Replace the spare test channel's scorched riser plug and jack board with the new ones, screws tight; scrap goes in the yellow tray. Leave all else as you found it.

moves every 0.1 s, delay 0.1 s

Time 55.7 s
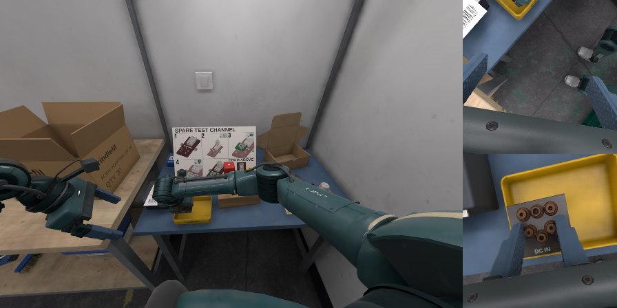C536 R448631349497591542600500506035e524570320 L422592311539589524553500415110e375575234

R497524511500501500500
R498529508
R499528503501501500500
R500522501
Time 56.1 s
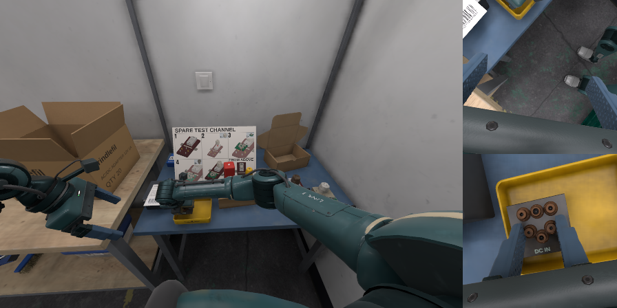C536 R448640352498591542600500505035e521573318 L422592311539589524553500415110e375575234

R500514500500500500500
R500506500
hold
hold
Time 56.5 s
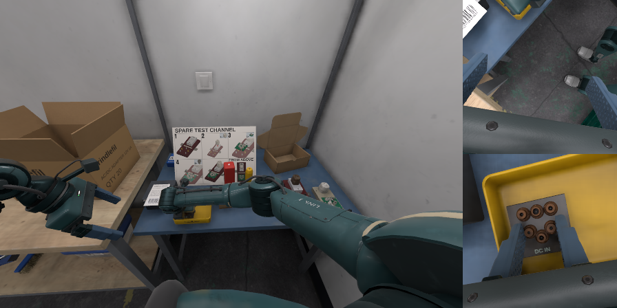C536 R448646353498590543600500505035e519576315 L422592311539589524553500415110e375575234

R500500500
hold
hold
hold
R500500500500500500512
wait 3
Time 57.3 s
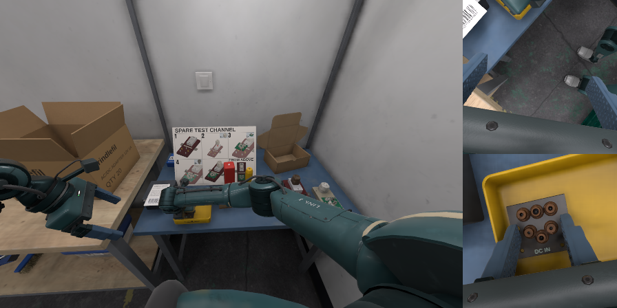C536 R448646353498590543600500505047e519576315 L422592311539589524553500415110e375575234

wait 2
R500486495
R500473489
R502470489
R505475492500500500512
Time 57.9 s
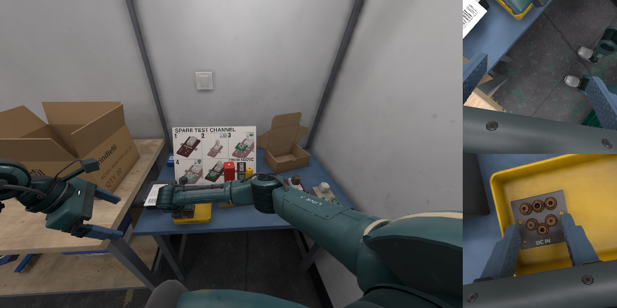C536 R448640350498590543600500505047e521575317 L422592311539589524553500415110e375575234

R518482496
R533488500e533493514
R549491503
R559491505
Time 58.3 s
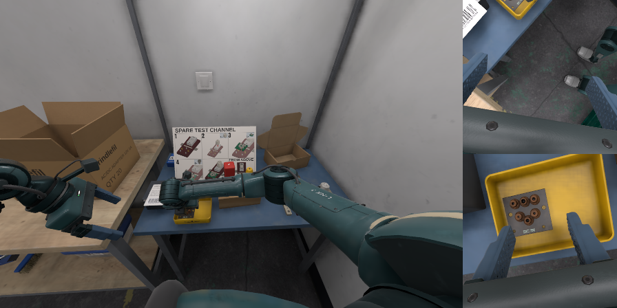C536 R455632348498590543600500505059e531572322 L422592311539589524553500415110e375575234

R563492506
R564492507e562490502
R565493507500500499500e562487497
R565493509e561485492
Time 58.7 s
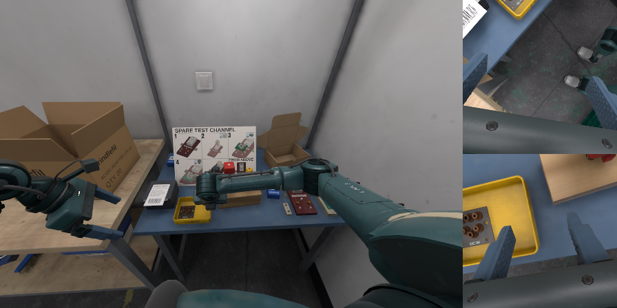C536 R482628351497590543600501505059e558569325 L422592311539589524553500415110e375575234

R564494510e559485486
R563494512e557484481
R563494514e553480478
R563494516
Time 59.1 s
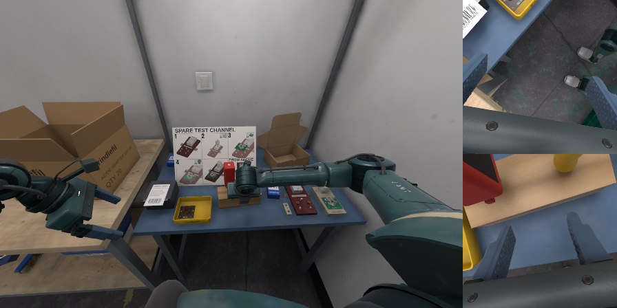C536 R510625355498590543600500505059e584562319 L422592311539589524553500415110e375575234

R561493520501500500500
R560493522
R559493526
R557494528
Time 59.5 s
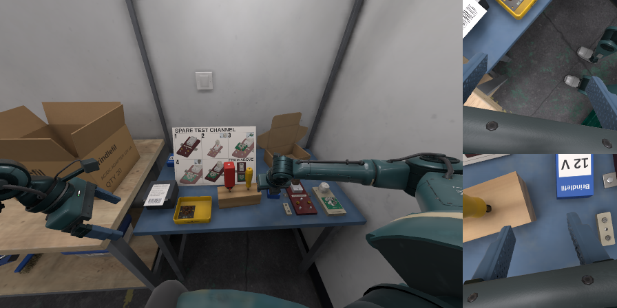C536 R537622363497590544600500505059e603554307 L422592311539589524553500415110e375575234

R557494530
R556495530
R554499528
R548504525
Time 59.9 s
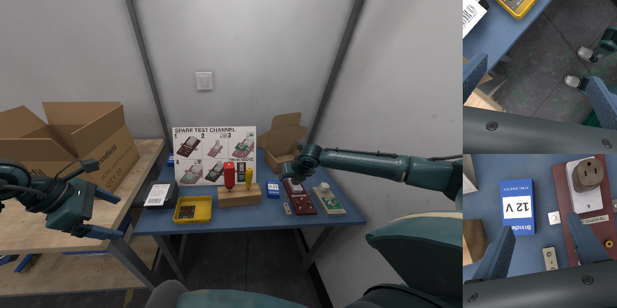C536 R562619376498590544600500505059e612549299 L422592311539589524553500415110e375575234

R532510519
R515514513501500500500
R505510507
Re498497504
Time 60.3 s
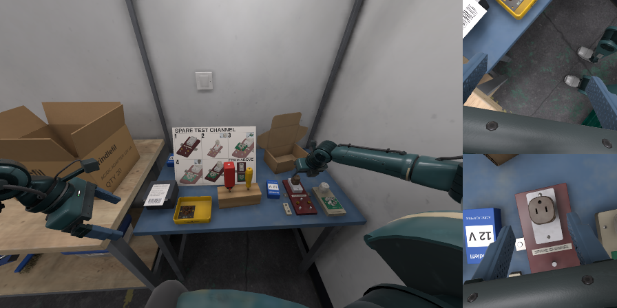C536 R577623384497590544600500505059e612549298 L422592311539589524553500415110e375575234

hold
hold
hold
R499510504
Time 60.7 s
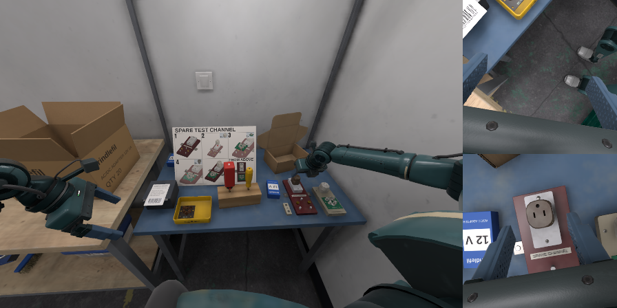C536 R577623385498590544600500505059e612548299 L422592311539589524553500415110e375575234

R499520509500501500500
R499525511
R499523510
R499519509
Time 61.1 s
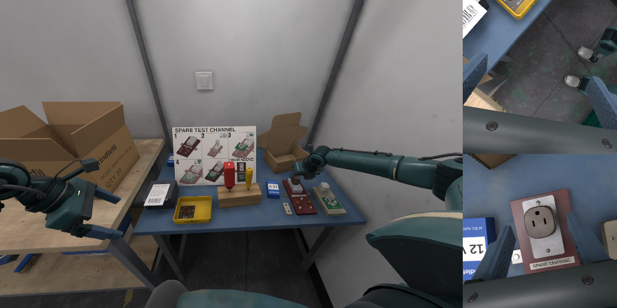C536 R577630388498590544600500504059e608551302 L422592311539589524553500415110e375575234

R500515508
R500509504
R500503501
hold
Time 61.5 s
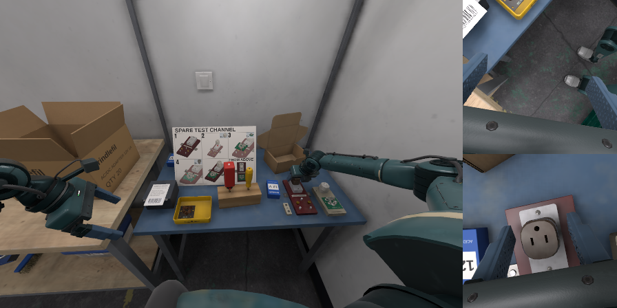C536 R577637391498590544600500504059e605555305 L422592311539589524553500415110e375575234

R500500500500500500460
R500500500500500500460
R500500500500500500460
R500500500500500500460
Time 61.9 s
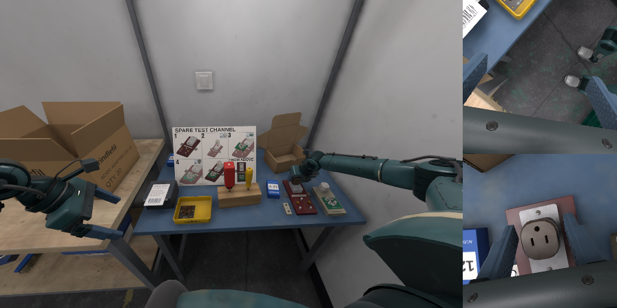C536 R577637391498590544600500504047e605555305 L422592311539589524553500415110e375575234

R500500500500500500462
hold
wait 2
R500493500
R500487500
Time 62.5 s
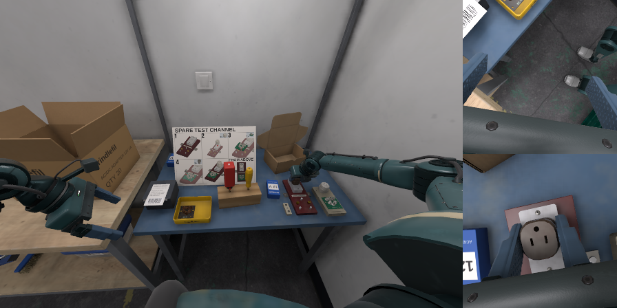C536 R577637391498590544600500504035e605555305 L422592311539589524553500415110e375575234

R500482500
R499484500
R494483497
R487482491
